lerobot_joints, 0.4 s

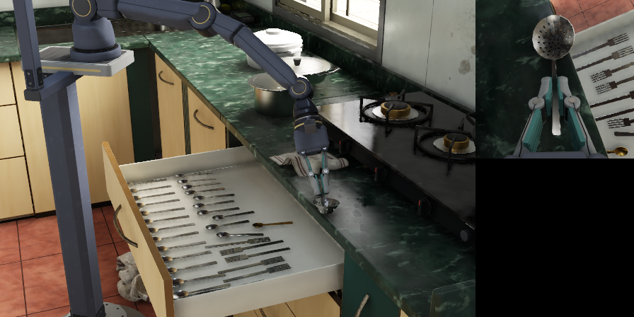R joints 3 90 -31 36 -2 34 -101, 753 -244 182, 31 -52 -80, -94 -31 -16, 7. Camera 942 -1548 837, -25 88 -41, 96 27 -2
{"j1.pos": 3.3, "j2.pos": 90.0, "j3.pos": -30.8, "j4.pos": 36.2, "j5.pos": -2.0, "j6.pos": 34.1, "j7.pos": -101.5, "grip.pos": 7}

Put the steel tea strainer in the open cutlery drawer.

{"j1.pos": 1.5, "j2.pos": 84.7, "j3.pos": -30.4, "j4.pos": 44.5, "j5.pos": -2.4, "j6.pos": 31.4, "j7.pos": -102.4, "grip.pos": 0}
